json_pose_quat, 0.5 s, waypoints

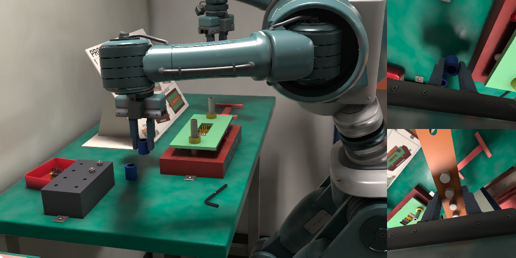R 333 -329 199, 0 0 -100, -47 -88 0, 40. L 434 59 58, 0 0 -100, -100 -1 0, 27. Base. Camera 38 1051 456, 25 -91 -32, -97 -25 -3
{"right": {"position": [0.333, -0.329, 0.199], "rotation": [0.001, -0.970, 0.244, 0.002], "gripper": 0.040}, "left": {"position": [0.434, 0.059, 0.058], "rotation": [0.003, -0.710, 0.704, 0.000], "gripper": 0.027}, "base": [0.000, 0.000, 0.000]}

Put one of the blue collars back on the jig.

{"right": {"position": [0.333, -0.329, 0.200], "rotation": [0.002, -0.970, 0.244, 0.002], "gripper": 0.030}, "left": {"position": [0.345, -0.080, 0.148], "rotation": [0.001, -0.710, 0.704, 0.001], "gripper": 0.000}}
